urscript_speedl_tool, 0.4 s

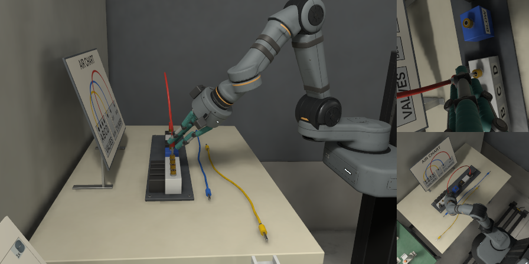R -58 327 1015, -61 71 36, 74 35 57, 17. Camera 442, 1 28 96, 100 -3 0

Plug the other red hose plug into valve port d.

speedl(in_tool([-0.023, 0.014, 0.025, 0.00, 0.00, 0.00]), a=5)
rq_move(254)
